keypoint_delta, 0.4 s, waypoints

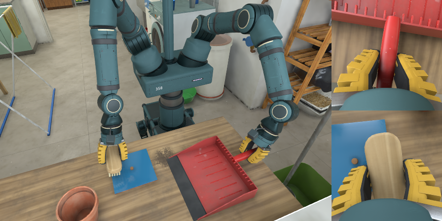R -207 577 447, -6 91 -42, -92 -21 -33, 47. L 276 603 467, -41 90 -15, -35 0 94, 19. Camera 1466, -2 64 77, 100 4 0

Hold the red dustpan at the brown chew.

R500500500490497497509501504 L452497556505501488497501511
